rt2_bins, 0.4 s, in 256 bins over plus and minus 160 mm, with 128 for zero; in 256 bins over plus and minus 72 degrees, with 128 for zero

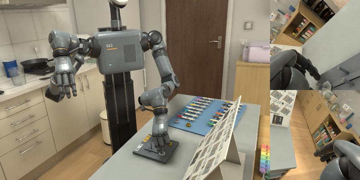R 480 -301 325, 0 1 -100, 100 0 0, 96, tips 17 -13 122, 29 106 123, 6 107 125, -18 107 121. L 634 30 54, 14 18 -97, -86 52 -3, 13, tips 17 -26 124, 25 -67 125, 6 -44 75, -13 -40 66. Base. Camera 1334 -260 596, -91 24 -34, 28 96 -7

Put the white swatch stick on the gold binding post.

0 128 128 128 128 128 128 0 128 128 128 128 128 128 128 128 128 128 128 128 100 159 150 126 130 126 218 128 128 128 128 128 128 128 128 128 128 128 128 128 128 128
